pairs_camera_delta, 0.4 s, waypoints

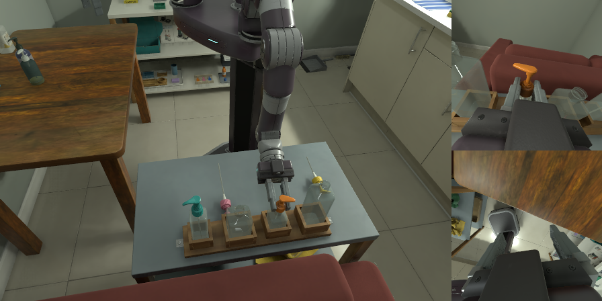R -509 -545 1107, 0 69 72, -68 -53 51, 94. L 146 147 772, 8 89 -46, -100 6 -6, 27. Camera 789, 0 -69 -72

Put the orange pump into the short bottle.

R: position x=+0 y=+0 z=+0 rotation rx=+0.0 ry=+0.1 rz=+0.0 | L: position x=-1 y=+2 z=+4 rotation rx=+0.6 ry=-0.3 rz=+0.3 grip=-27
